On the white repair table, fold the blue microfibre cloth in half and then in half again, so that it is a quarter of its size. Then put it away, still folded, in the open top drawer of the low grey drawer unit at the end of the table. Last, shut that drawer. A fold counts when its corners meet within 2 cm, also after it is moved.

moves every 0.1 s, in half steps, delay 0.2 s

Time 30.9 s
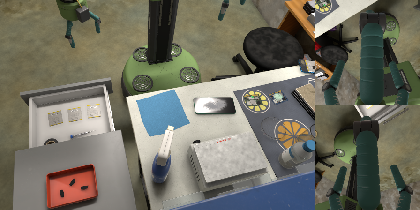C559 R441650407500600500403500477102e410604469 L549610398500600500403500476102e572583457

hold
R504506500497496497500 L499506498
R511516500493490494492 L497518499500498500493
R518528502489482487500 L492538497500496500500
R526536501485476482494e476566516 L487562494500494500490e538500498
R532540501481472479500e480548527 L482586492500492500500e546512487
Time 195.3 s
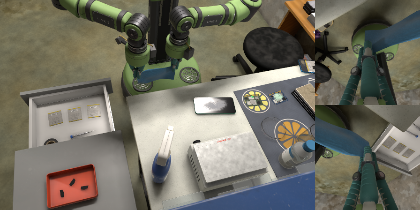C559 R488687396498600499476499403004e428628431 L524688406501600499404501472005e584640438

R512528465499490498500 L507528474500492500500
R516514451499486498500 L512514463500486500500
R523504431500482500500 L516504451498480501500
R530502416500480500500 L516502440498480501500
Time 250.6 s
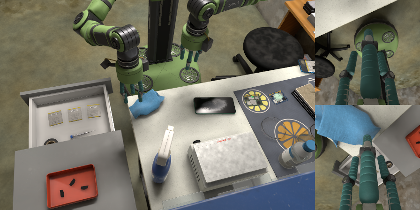C559 R485681366506598482506481402044e443658427 L535671400500600500405500468046e592619440

R488506479524518506500e531456475
R491504486515512505500
hold
hold
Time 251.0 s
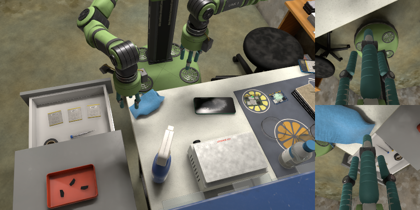C559 R482682361501600499493499400044e450650421 L535671400500600500405500468046e592619440

hold
R502504506500488500500e491498504 L505498507500502500500
R504508511500478500500e483496506 L511496517500506500500
R506512517500466500500e477490507 L524492534500510500500
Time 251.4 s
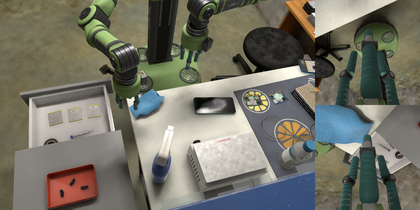C559 R482682361500600500493500400044e451648420 L535671400500600500405500468046e592619440

R508512521500462500500e475488507 L536488549500516500500
R509514522502460499500e479488506 L548486565500522500500
R509514522502460499497e479492508 L556484575500526500500
R508516521502460499500e480494510 L556484573502524499500
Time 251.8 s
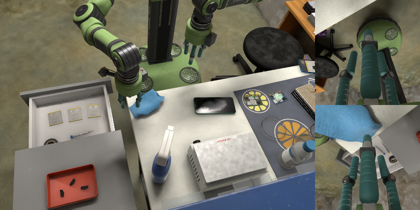C559 R483685364499600500514500401044e448646421 L539669406500600499403500476046e598618441

R508516521502460499497 L548486565502522499500
R508516521502460499500 L535490547502516499500
R507516519500460500500 L522494530502510499500
R506518517500464500500 L510496515502506499500
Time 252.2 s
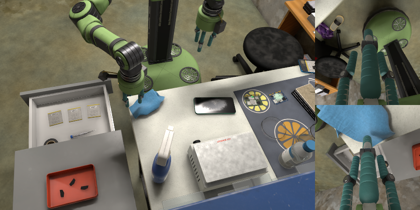C559 R484687368500600501538501408041e444645422 L549666419500600499400500490046e612617446

R505520513500472500500
R502526510502484499500
R502528506
R501526502
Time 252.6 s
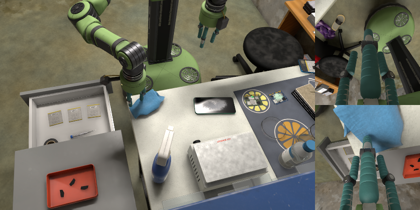C559 R486691371499600501557501418041e442647423 L551666422500600500400500494046e616617448

R500522500
R500514500
R500508500498500501491
R499504498
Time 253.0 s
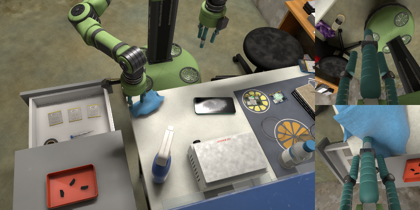C559 R486695371500600502558502419041e442649424 L551666422500600500400500494046e615617448

R500504496501500502486
R500504496
R502504495501500502492
R502504495
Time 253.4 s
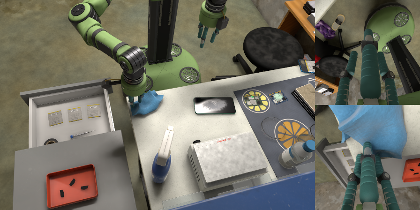C559 R486695371499600501558501419023e442649424 L551666422500600500400500494046e615617448

R502504495500500500494
R502504495
R504504494500500500493
hold
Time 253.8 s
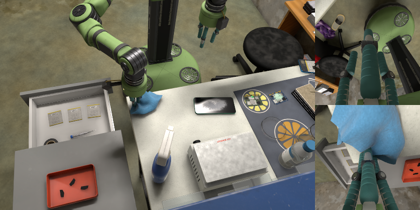C559 R486696370499600501558501419008e443649423 L551666422500600500400500494046e615617448

R503504497
hold
R502502499
R501492497502496499500
R501478497502492499500
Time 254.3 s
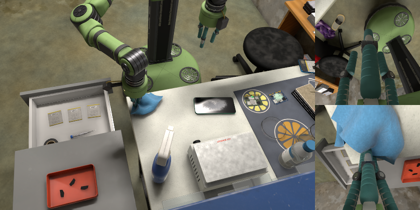C559 R487696370499600501558501419004e444649423 L551666422500600500400500494046e615617448

R503456497500486500500
R503436497498482501500
R503424497500480500500e507458489
R501424497500478500500e499440492
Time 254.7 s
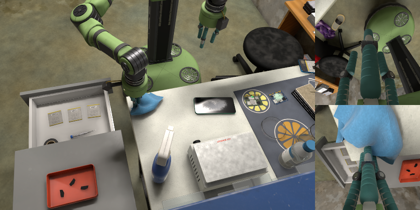C559 R487693369499600502562502421004e445647422 L551666422500600500400500494046e615617448

R498430501500472500500e497436493
R494434502500466500500e495446498
R493438505500460500500e496450500 Le500500500
R493438503500458500500e496448501
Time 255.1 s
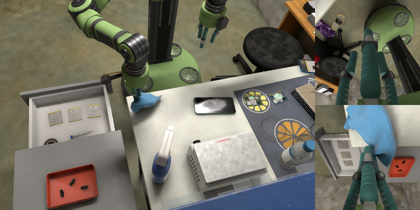C559 R487679369499600501573501431004e445638421 L551666422500600500400500494046e615617448

R491440504500458500500e498450501 L502500499
R491440505500458500500e497452503
R491440505500458500500e498454505
R491438505500458500500e498452507
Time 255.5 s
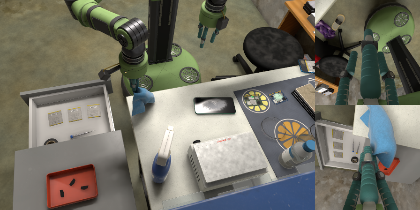C559 R486667369499600501588501452004e444629421 L551666422500600500400500494046e616616448

R491440505500458500500e502452506
R491440505501458502500e505452507
R491438505501458502500e505450509
R491440505500458500500e504454509
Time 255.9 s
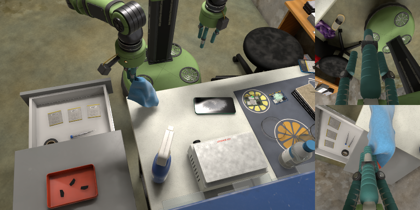C559 R484656371499600500597501477004e443620422 L551666422500600500400500494046e616617448

R493450505500464500500e504460509
R495462504500472500500e504466509
R496478501500484500500
hold
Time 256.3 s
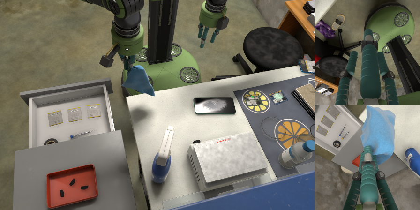C559 R483646372498600500600502503004e444612424 L551666422500600500400500494046e616617448

hold
hold
hold
hold
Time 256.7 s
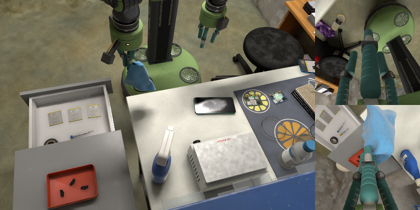C559 R482643372498600500600502510004e444609425 L551666422500600500400500494046e616617448

hold
hold
hold
hold
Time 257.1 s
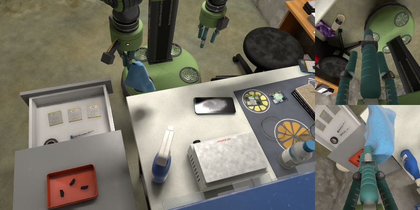C559 R482643372498600500600502510004e444609425 L551666422500600500400500494046e616617448

hold
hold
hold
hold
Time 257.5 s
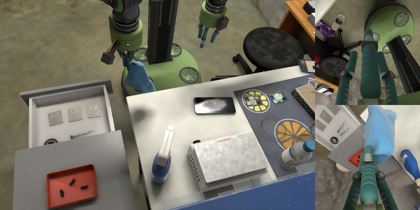C559 R482643372498600500600502510004e444609425 L551666422500600500400500494046e616617448

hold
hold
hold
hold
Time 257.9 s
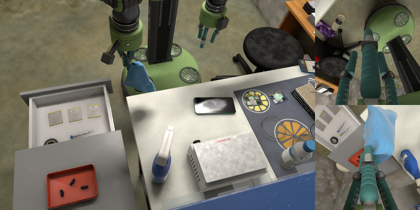C559 R482643372498600500600502510004e444609425 L551666422500600500400500494046e616617448

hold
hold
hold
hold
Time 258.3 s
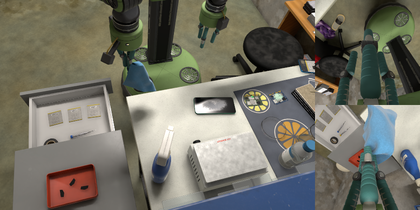C559 R482643372498600500600502510004e444609425 L551666422500600500400500494046e616617448

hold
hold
R493500505500486500500e490494508
R486502509500474500500e483490513
R480502514500464500500e476494516
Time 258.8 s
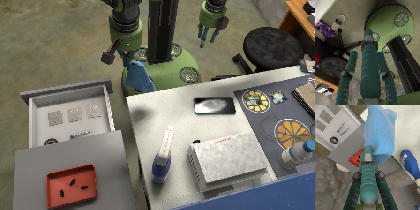C559 R482643372498600500599502510004e444609425 L551666422500600500400500494046e616617448

R477504517500460500500e472502515
R475504518500456500500
R474504516500456500500
R474504516500456500500
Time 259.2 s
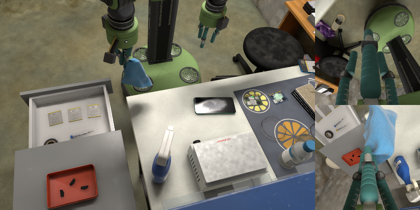C559 R479643374498600499595502532004e440608427 L551666422500600500400500494046e616617448

R475504518502456499500
R477506517502456499500
R479506517500456500500
R480508514500456500500
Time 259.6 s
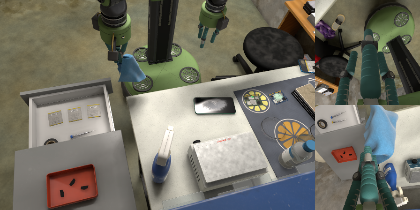C559 R474644378499600499582501557004e435610430 L551666422500600500400500494046e616617448

R482510513500456500500
R483514511500458500500
R485518510500458500500
R486528509500458500500
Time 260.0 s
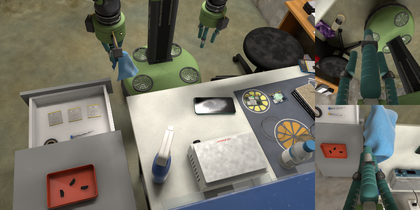C559 R471646380499600499563501578004e431612433 L551666422500600500400500494046e616617448

R488540509500458500500
R492550507500458500500
R497556503500456500500
R500558500500456500500
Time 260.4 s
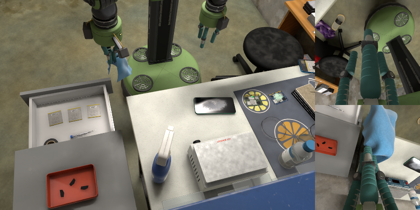C559 R468651382500600499540501591004e427615435 L551666422500600500400500494046e616617448

R502560499500456500500
R500560500500456500500
R501560502500456500500e491516505
R501560502500456500500e493512505
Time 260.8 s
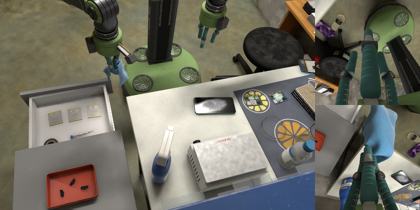C559 R468661382500600499517501599004e425620436 L551666422500600500400500494046e616617448

R501558502500456500500
R500558500500456500500
R500560500499456498500
R502560499499458498500
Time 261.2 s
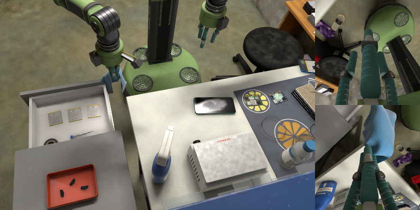C559 R468673383500600499485501599004e424623437 L551666422500600500400500494046e616617448

R506556498498458501500
R517550494498466501500
R527544492500476500500
R538536488500486500500
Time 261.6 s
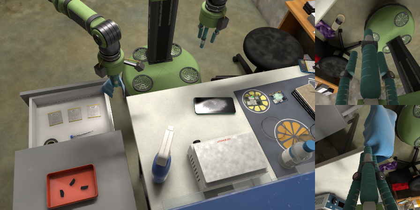C559 R469683382501600499463501593004e423627437 L551666422500600500400500494046e616617448

R545530483
R549526482500496500500
R550522481499496498500
R555516481
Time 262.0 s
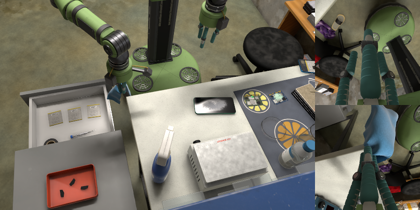C559 R476691380501600499452501588004e427629432 L551666422500600500400500494046e616617448

R559508482
R561504481
R561502481
R561502481
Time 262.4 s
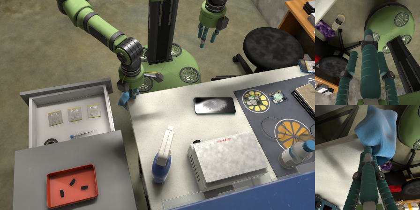C559 R486693376501600499451502587004e435630427 L551666422500600500400500494046e616617448

R561502481
R561502481
R559502482
R559502482
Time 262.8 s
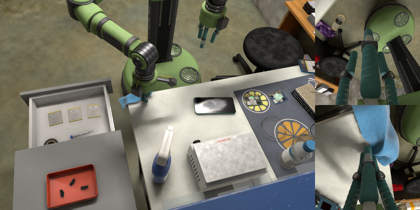C559 R497694372501600499451502587004e444630421 L551666422500600500400500494046e616617448

R559502482
R561502481
R562502483
R562502483
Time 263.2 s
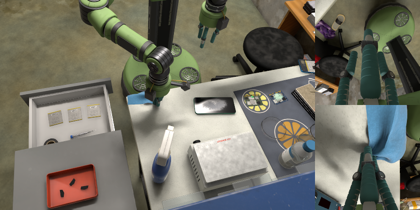C559 R508694369501600499451502587004e454631417 L551666422500600500400500494046e616617448

R561502481
R561500481
R559500482
R552500485
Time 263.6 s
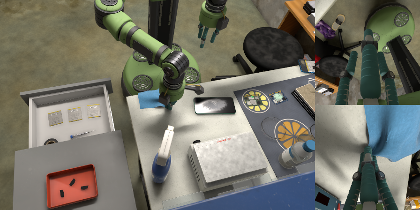C559 R519695365501600499451501587004e466632414 L551666422500600500400500494046e616617448

R540502487
R523502493
hold
hold
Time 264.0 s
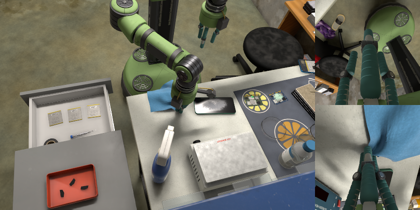C559 R528695362501600499451502587004e478632413 L551666422500600500400500494046e616617448

hold
R500500500
hold
hold
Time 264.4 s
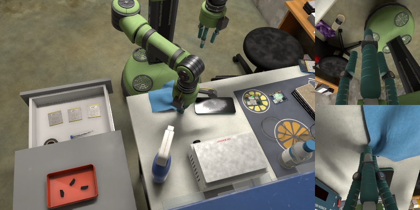C559 R529695362502600499451502587004e479633413 L551666422500600500400500494046e616617448

hold
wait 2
R500504500
R500508500500500500510
R499508498501504502509
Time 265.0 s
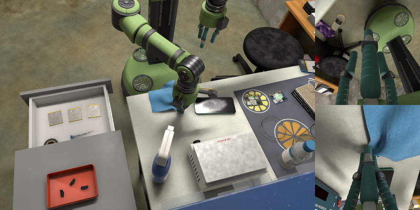C559 R529695362501600499451502587004e479633413 L551666422500600500400500494046e616617448

R498504494500508500518
R498500494500510500500
R496500495500510500527
R497502497500510500500
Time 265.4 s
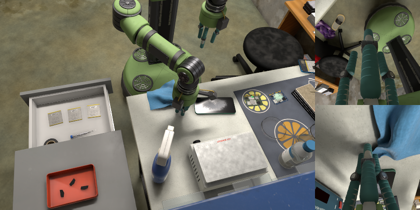C559 R529696362501600499453502588017e480633413 L551666422500600500400500494046e616617448

R496502500500512500500
R491502510500510500500
R487502522500510500500
R484502536500510500500
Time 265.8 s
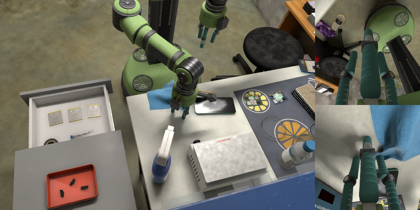C559 R528696362501600499460502591040e480633413 L551666422500600500400500494046e616617448

R480502548500512500500
R478502553500512500500
R478502553501512502500
R478502553501512502500
